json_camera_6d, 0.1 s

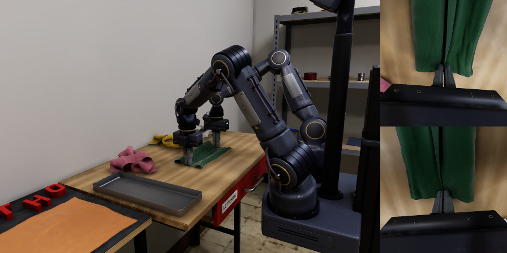R 125 84 1344, 3 97 23, -86 -9 51, 2. L -7 140 1131, 3 97 23, 86 9 -50, 2. Base. Camera 1219, -3 -97 -24
{"right": {"position": [0.125, 0.084, 1.344], "rotation": [-0.515, 0.212, -0.830, -0.856, -0.092, 0.508], "gripper": 0.002}, "left": {"position": [-0.007, 0.140, 1.131], "rotation": [0.512, -0.217, 0.831, 0.859, 0.094, -0.504], "gripper": 0.002}, "base": [0.000, 0.000, 0.000]}

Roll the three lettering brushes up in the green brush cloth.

{"right": {"position": [0.121, 0.085, 1.346], "rotation": [-0.514, 0.214, -0.830, -0.857, -0.094, 0.507], "gripper": 0.003}, "left": {"position": [-0.012, 0.141, 1.135], "rotation": [0.512, -0.217, 0.831, 0.859, 0.096, -0.504], "gripper": 0.003}, "base": [0.000, 0.000, 0.000]}
